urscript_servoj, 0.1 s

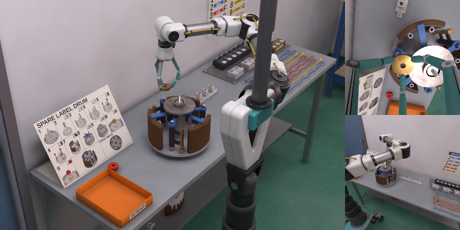R joints 108 47 -97 108 102 -92 -103, 565 -203 272, 0 0 -100, -96 27 0, 44, tips 0 -28 199, 25 14 199, -24 14 199. Torso joints 399. Base. Camera -716 1335 1463, 52 -65 -56, -78 -63 1
servoj([1.8819, 0.8143, -1.6925, 1.8860, 1.7809, -1.5989, -1.8026])
rq_move(191)
set_thumb([0.000, -0.028, 0.199])
set_index([0.025, 0.014, 0.199])
set_middle([-0.024, 0.014, 0.199])
set_torso([0.399])
set_base([0.000, 0.000, 0.0000])

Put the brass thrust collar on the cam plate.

servoj([1.9353, 0.8910, -1.6424, 2.0806, 1.8615, -1.6455, -1.6729])
rq_move(212)
set_thumb([0.000, -0.012, 0.194])
set_index([0.003, 0.004, 0.192])
set_middle([-0.002, 0.001, 0.192])
set_torso([0.401])
set_base([0.000, 0.000, -0.0003])
